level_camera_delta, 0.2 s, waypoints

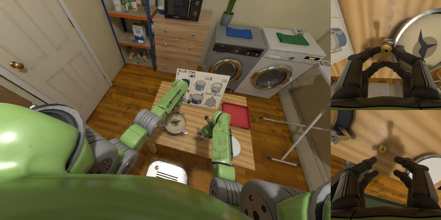R 275 747 237, 0 100 0, 97 0 22, 37, tips 19 -27 146, 18 27 147, -18 26 147, -18 -27 147. L 86 744 454, 0 100 0, -24 0 -97, 20, tips 18 19 146, 18 -18 146, -18 -6 142, -18 6 142. Base. Camera 1618, 0 86 51, 100 0 0

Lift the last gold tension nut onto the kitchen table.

R500500500500500500499t500500500i500500500m500500500r500500500 L501500491500441500485t500487495i500519492m500507497r500494497 B500500500
